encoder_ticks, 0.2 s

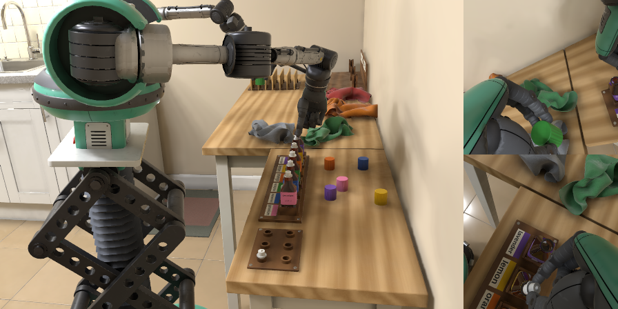R joints 89 -14 -99 38 108 -73 -16, 481 147 114, -37 -32 -87, 28 86 -43, 2, tips 15 34 124, 16 58 126, 7 44 69, -10 40 61, -21 39 56. L joints 76 100 -67 135 72 -61 42, 406 330 250, -1 -1 -100, -100 0 1, 22, tips 15 -27 125, 24 -63 126, 7 -64 125, -10 -42 58, -22 -41 52. Torso joints 264. Camera 199 -1050 524, 7 93 -35, 99 -10 -7
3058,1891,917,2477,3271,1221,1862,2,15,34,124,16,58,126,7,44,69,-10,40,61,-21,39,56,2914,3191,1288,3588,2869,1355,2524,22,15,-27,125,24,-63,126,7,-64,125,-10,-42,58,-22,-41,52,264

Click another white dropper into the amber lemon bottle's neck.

3058,1894,917,2482,3271,1221,1864,0,16,39,123,18,49,123,7,44,66,-10,40,59,-21,39,54,2914,3191,1288,3589,2869,1354,2524,7,16,-35,123,23,-58,125,7,-61,124,-10,-42,57,-21,-41,53,264
